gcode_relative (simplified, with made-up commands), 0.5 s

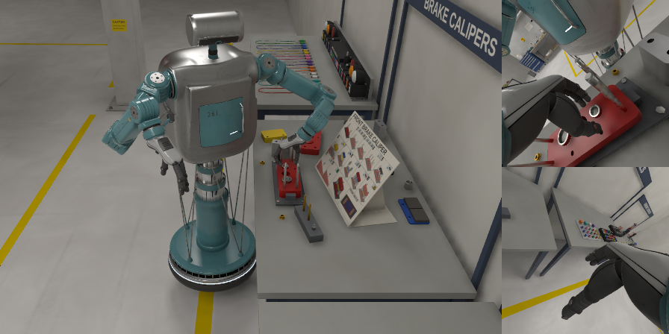R 585 -386 317, 0 0 -100, 98 18 0, 96, tips 15 -12 123, 21 106 124, 4 106 125. L 338 199 78, 0 0 -100, 49 87 0, 48, tips 15 -14 125, 24 -78 127, 7 -76 127. Base. Camera 1676 -768 1074, -73 43 -53, 50 86 1

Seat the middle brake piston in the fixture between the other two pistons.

T2 G91 G1 X51.1 Y36.4 Z76.8 A0.3 B-0.5 C28.0 S34.4
T2 M100 (thumb) -0.1 -19.7 1.3
T2 M100 (index) 0.0 15.3 0.7
T2 M100 (middle) 0.0 11.5 -0.9
